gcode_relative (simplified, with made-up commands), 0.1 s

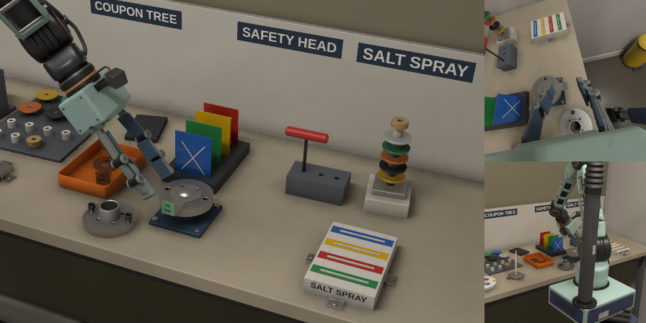R 409 -265 120, 3 -63 -78, -100 -5 0, 56. Base. Camera -500 -766 775, 80 30 -52, 37 -93 3

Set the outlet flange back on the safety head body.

G91 G1 X-0.3 Y20.5 Z-4.6 A0.8 B0.3 C2.5 S55.6
